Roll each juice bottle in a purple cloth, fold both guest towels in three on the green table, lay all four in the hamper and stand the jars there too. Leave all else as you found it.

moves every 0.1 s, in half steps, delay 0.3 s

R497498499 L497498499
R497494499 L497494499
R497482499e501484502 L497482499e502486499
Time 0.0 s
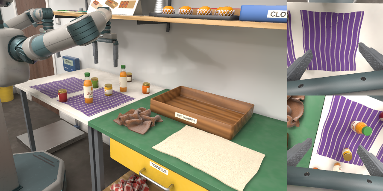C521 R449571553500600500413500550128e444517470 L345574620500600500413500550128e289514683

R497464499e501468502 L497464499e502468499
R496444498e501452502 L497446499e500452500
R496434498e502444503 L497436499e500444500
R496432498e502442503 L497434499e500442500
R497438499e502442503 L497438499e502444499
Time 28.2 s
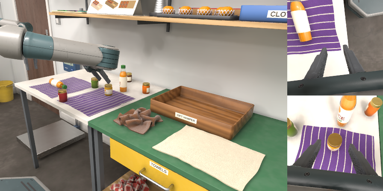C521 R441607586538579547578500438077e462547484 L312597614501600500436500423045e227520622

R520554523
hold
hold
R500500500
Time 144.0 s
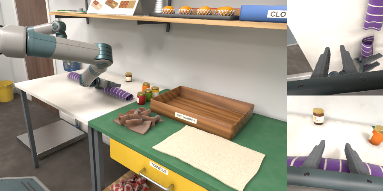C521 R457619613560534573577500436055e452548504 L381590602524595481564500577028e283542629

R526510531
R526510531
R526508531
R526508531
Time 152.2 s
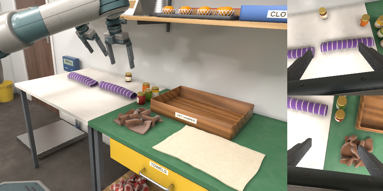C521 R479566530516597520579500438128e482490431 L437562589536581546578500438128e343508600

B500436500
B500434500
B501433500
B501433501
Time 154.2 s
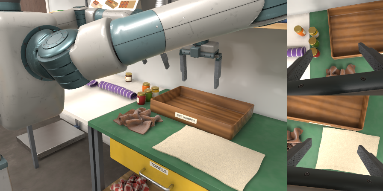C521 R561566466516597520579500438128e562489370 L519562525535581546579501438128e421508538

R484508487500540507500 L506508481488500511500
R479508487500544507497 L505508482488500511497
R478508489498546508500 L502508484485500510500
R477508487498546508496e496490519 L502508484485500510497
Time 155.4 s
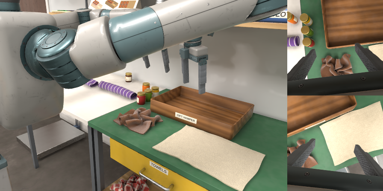C521 R554570462514599509529505404109e561488374 L520567519522593530579501438109e428510534

R476508490498546508500 L503508483485500510500
R477508487498548508496 L503508483485500510497
R477508487498546508500 L503508483485500510500
R477508487498546508500 L503508483486500512497
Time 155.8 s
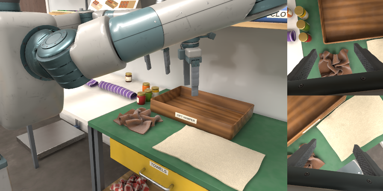C521 R551572460511599505503505400103e561487376 L521569517516596522579500438103e431512532

R476508490498546508500e500498507 L502508482486500512500
R476508490500546507494e500498507 L502508482486500512496
R476508490500546507500e501500504 L500508483485500510500
R476508490498546508497e502504503 L502506484485500510497
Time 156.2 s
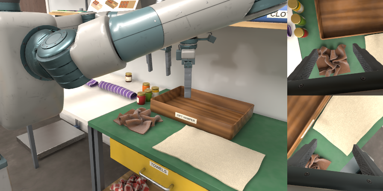C521 R547574458508600502477504403099e561487376 L522570514510599513579500438097e435514530

R476508490500546510500e506516501 L502506482485502510500
R476508490498548508497e511528498 L503506483487500509497
R478508489500548507500e508524497 L505508482490500507500
R478506489499546503496 L506508484495500503497
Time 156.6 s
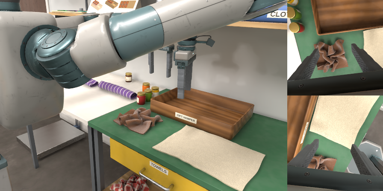C521 R544575457504600501456502410090e561486376 L523572512505600506579500438090e438515528

R476506490501546502500 L507508486
R476504490500546500497 L507506486500500500496
R477504491500546500500 L507506486
R479506490500546500497 L509506484500500500497
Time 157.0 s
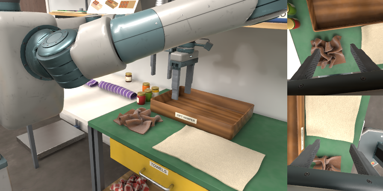C521 R541577455500600500431500427083e562489375 L525573509500600500578500438084e441517524

R479506490500546500500 L510508486
R479506490500546500496 L510508486500500500497
R477506491500546500500e497492507 L509506484
R477506491500546500497 L509506484500500500496
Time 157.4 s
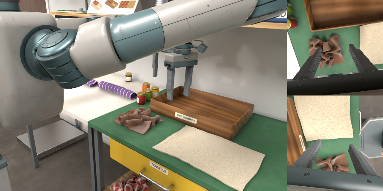C521 R538578454500600500417500445077e562489375 L526574507500600500578500438077e443517523

R477504491500546500500e502506503 L509506484
R478504489500546500497e507520500 L507506486500500500497
R478506489500546500500 L507506486
R479506490500546500496 L509506484502500499497
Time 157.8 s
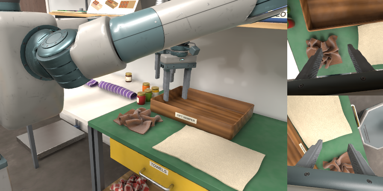C521 R535579452500600500405500468070e561488375 L528576504500600500578500438070e445518521

R479506490500546500500 L509508484
R477504491500546500497 L509508484499500498496
R479506490500548500500 L508508487
R476506490500546500497 L508506487500500500497
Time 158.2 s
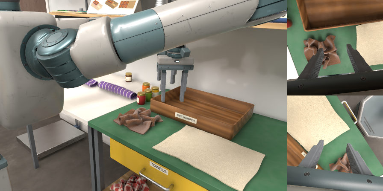C521 R532581450500600500400500497063e562490375 L530578502500600500578500438064e447519518

R479506490500546500500 L510506486
R477506491500546500496e499494503 L509506484502500499497
R479504490500546500500e498494504 L509508484
R477504491500546500497e497494507 L507508486500500500496
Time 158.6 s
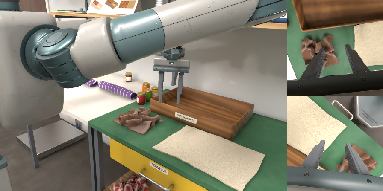C521 R529582449500600500402500520057e562490375 L532579500500600500579500438057e448520517

R477504491500546500500e499496506 L507506486
R479506490500544500500e499498506 L507506486
R484504491501532502500e498500504 L505504489
R489502495
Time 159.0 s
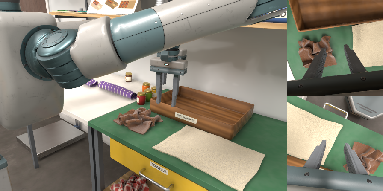C521 R526583448500600500410500544050e562489376 L534580498500600500578500438050e450520515

R493498497500508500500 L499498498
hold
hold
R497498499
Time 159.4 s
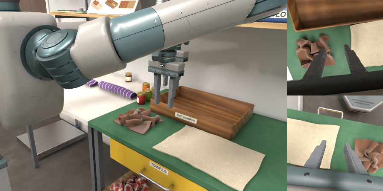C521 R524584446500600500421500561050e561488376 L535581496499600500578501438050e452521513

hold
R497498502 L496498501 B500499499
R495498503 L494498502
R493498504500498500500 L491498504499498498500 B500500498
R493498507 L488498508 B501500496
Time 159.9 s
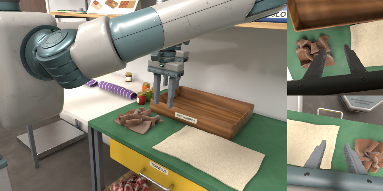C521 R523584446500600500422500562050e561488376 L535581496500600500578500438050e452521512

R490498510500496500500 L485498510 B501500495
R491498511 L486498512500496500500 B501500494
R489498512500496500500 L483498514e491494511 B501499493
R488498515500496500500 L480496516500496500500 B501499492
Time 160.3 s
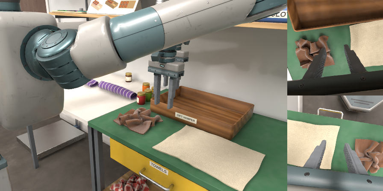C521 R523584446500600500422500562050e561488376 L536581496500600500578500438050e452521514

R487498516500496500500 L477496520500496500500 B501500491
R485498520500496500500 L474498522500494500500 B501500490
R482498524500494500500 L472498526500494500500 B501499489
R482498524500494500500 L470498527500494500500 B502499488
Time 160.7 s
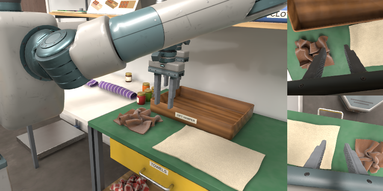C521 R524584446500600500422500562050e561487376 L536581495500600500578500438050e453521515

R481498525500492500500 L470498527500494500500 B502499487
R480498528500492500500 L467498530500492500500 B502499486
R477498530500492500500 L465498534500492500500 B502499485
R476498533500492500500 L462498536500492500500 B502500484
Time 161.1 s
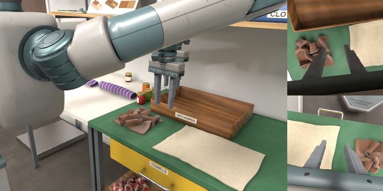C521 R524584445500600500422500563050e560487375 L536581495500600500578500437050e454521519

R476498533500492500500 L460498537500490500500 B502500484
R476498536502490499500 L459498540500490500500 B502499483
R474498537502490499500e494494548 L458498541500490500500 B502499482
R474498537502490499500e493494551 L458498541500490500500 B502499481
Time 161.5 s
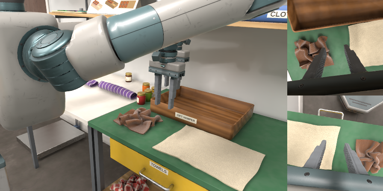C521 R524584445500600499422500563050e559486375 L537581495500600500578500437050e456521523

R472498541500490500500e493494553 L454498543500490500500 B503499480
R470498542500490500500e492498556 L451498545500490500500 B503499480
R470500545500488500500e494500555 L451498548500490500500 B503499479
R470498545500488500500e492500556 L449498549500488500500 B503498479
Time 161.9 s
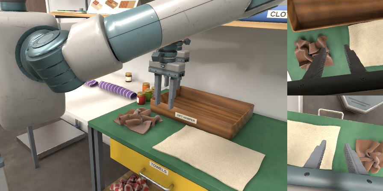C521 R524584445500600500422500563050e558485374 L537581494501600500578500437050e458522528

R468498546501488502500e492500556 L449498549500488500500 B503499478
R468498546501488502500 L447498550499488503500 B503499478
R467498547500488500500 L446498552499488503500 B503499477
R468498549500488500500 L445498554498488501500e448496548 B503498477
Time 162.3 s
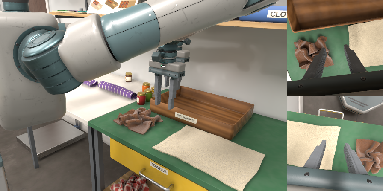C521 R524584445500600500422500563050e556484374 L537581494501600500578499437050e461522532

R468498549500486500500 L445498554500486500500e448498548 B503499476
R466498550502486499500 L443498555500486500500 B503499476
R466498550502486499500 L443498555500486500500 B503499476
R464498551500488500500 L442498557500486500500 B503498476
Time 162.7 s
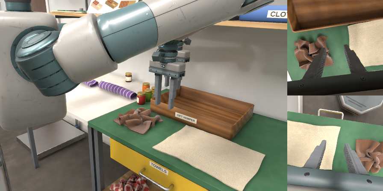C521 R524584445500600500423500563050e555484373 L537582494500600500577500437050e463523536

R466498550500486500500 L442498557501486502500 B503498475
R466498550500486500500 L441498555501488502500 B503499475
R466500550500486500500 L442498554501488502500 B503499475
R466498552502486499500e489504558 L442498557498486501500 B504499475
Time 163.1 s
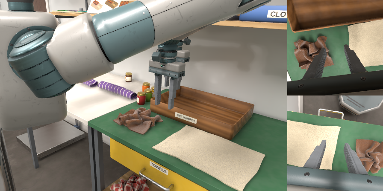C521 R524584445500600500422500563050e553484372 L537581494501600500578499437050e466523541

R466498552502488499500e489502558 L442498557498486501500 B504499475
R467498551503488501500e488504557 L443498558500486500500 B503498475
R466498550501486502500 L442498557500486500500 B503498476
R465498548500486500500 L442498554501486502500e440500543 B503499476
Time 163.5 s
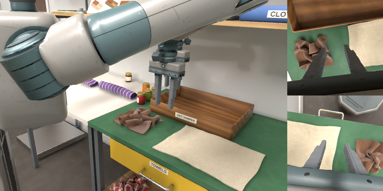C521 R524584445500600500422500563050e550484371 L537581494500600500578500437050e469524545

R466498550500486500500 L444498553501486502500e442498542 B503499476
R466500550500486500500e495502542 L445498554501488502500e442498539 B503499476
R468500549500486500500e490508553 L445498554500488500500e440500540 B503499476
R468500546500488500500 L446498552500488500500 B503499476
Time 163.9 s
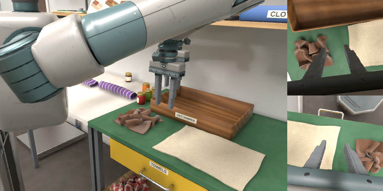C521 R524584445500600500422500563050e549484370 L537581494501600500578499437050e471524548

R468498546500488500500 L446498552500488500500 B503498477
R468498546502488499500 L447498550501488502500 B503498478
R470498545502488499500 L449498549501488502500 B503499478
R470498545502488499500 L449498547501488502500 B503499478
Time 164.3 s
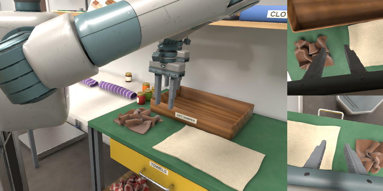C521 R524584445500600499422500563050e546485370 L537582495501600500578499437050e473523551

R470498545500488500500 L451498548500488500500 B503499479
R472498541501488502500 L451498545500488500500 B503499480
R473498538501488502500 L453496544500488500500 B502499480
R474498537500490500500 L456496542500488500500 B502499481
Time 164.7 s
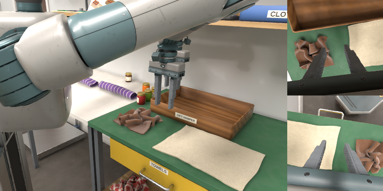C521 R524584445500600500422500563050e544486369 L537581495500600500578500437050e475524553

R473498535502490499500 L457496539500490500500 B503499482
R473498535502490499500e489502541 L458498538501490502500 B503499482
R478500535502490499500 L461500539501492502500 B502499483
R478498532500492500500 L462498536501492502500 B502499484
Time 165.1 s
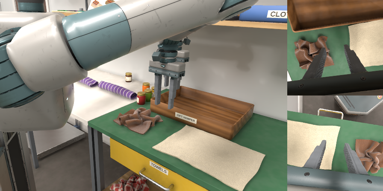C521 R524584445499600500422500563050e542487368 L536581495501600500578499437050e476524554

R477498530500492500500 L462496533500492500500 B502499485
R478498527500492500500 L465498531500492500500 B502499486
R479500526500492500500 L467498530500492500500 B501499487
R482498524 L470498527500492500500 B501500488
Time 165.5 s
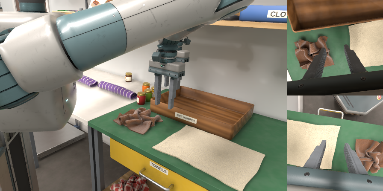C521 R524584445500600500422500563050e540487367 L536582495500600500578500437050e478524555

R482498524500494500500 L471498525500494500500 B502500488
R484498523502494499500 L474498522500494500500 B502499489
R486498519503494501500 L477498520500494500500 B501499491
R488498515 L478496517 B501500492
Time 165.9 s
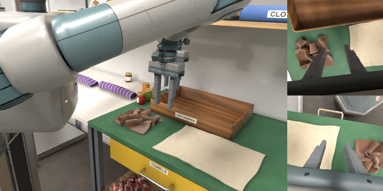C521 R524584446500600499422500563050e538488367 L536581495500600500578500438050e478525556

R487498513500496500500 L480496516500496500500e476494511 B501500493
R489498512500496500500 L483498514 B501500494
R491498511 L486498512501496502500 B501500495
R493498507 L487498509 B500500495
